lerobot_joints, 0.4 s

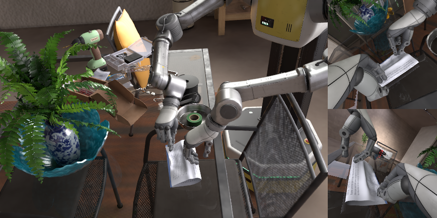R joints 66 32 -70 65 -135 25 -132, 787 14 735, 26 29 -92, 89 31 35, 0, tips 18 49 133, 21 58 137, 7 49 68, -11 46 61. L joints 77 43 -82 77 83 -47 13, 774 151 777, -10 8 -99, -77 63 13, 16, tips 16 -34 134, 25 -66 135, 7 -67 135, -11 -67 131. Torso joints 595. Camera 1313 649 1554, -50 -61 -61, -73 67 -8
{"right_j1.pos": 66.0, "right_j2.pos": 31.7, "right_j3.pos": -69.5, "right_j4.pos": 64.7, "right_j5.pos": -134.6, "right_j6.pos": 25.4, "right_j7.pos": -132.1, "right_grip.pos": 0, "right_thumb_x.pos": 18.3, "right_thumb_y.pos": 48.9, "right_thumb_z.pos": 133.2, "right_index_x.pos": 21.0, "right_index_y.pos": 58.2, "right_index_z.pos": 136.7, "right_middle_x.pos": 6.8, "right_middle_y.pos": 48.9, "right_middle_z.pos": 67.6, "right_ring_x.pos": -10.7, "right_ring_y.pos": 46.3, "right_ring_z.pos": 60.6, "left_j1.pos": 76.5, "left_j2.pos": 42.9, "left_j3.pos": -82.0, "left_j4.pos": 77.0, "left_j5.pos": 82.5, "left_j6.pos": -47.2, "left_j7.pos": 12.8, "left_grip.pos": 16, "left_thumb_x.pos": 15.8, "left_thumb_y.pos": -33.9, "left_thumb_z.pos": 133.9, "left_index_x.pos": 24.7, "left_index_y.pos": -66.1, "left_index_z.pos": 135.1, "left_middle_x.pos": 6.6, "left_middle_y.pos": -66.7, "left_middle_z.pos": 135.0, "left_ring_x.pos": -11.2, "left_ring_y.pos": -67.1, "left_ring_z.pos": 131.4, "t1.pos": 595.3}

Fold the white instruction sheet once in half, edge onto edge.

{"right_j1.pos": 65.7, "right_j2.pos": 31.3, "right_j3.pos": -69.7, "right_j4.pos": 64.1, "right_j5.pos": -134.8, "right_j6.pos": 25.2, "right_j7.pos": -132.1, "right_grip.pos": 0, "right_thumb_x.pos": 19.4, "right_thumb_y.pos": 59.0, "right_thumb_z.pos": 129.2, "right_index_x.pos": 20.8, "right_index_y.pos": 38.4, "right_index_z.pos": 128.6, "right_middle_x.pos": 6.8, "right_middle_y.pos": 48.8, "right_middle_z.pos": 68.0, "right_ring_x.pos": -10.7, "right_ring_y.pos": 46.4, "right_ring_z.pos": 60.5, "left_j1.pos": 73.5, "left_j2.pos": 40.5, "left_j3.pos": -80.6, "left_j4.pos": 68.3, "left_j5.pos": 85.5, "left_j6.pos": -45.7, "left_j7.pos": 3.8, "left_grip.pos": 16, "left_thumb_x.pos": 15.4, "left_thumb_y.pos": -33.5, "left_thumb_z.pos": 133.9, "left_index_x.pos": 24.8, "left_index_y.pos": -66.8, "left_index_z.pos": 135.2, "left_middle_x.pos": 6.6, "left_middle_y.pos": -67.2, "left_middle_z.pos": 134.9, "left_ring_x.pos": -11.7, "left_ring_y.pos": -66.8, "left_ring_z.pos": 131.4, "t1.pos": 595.2}
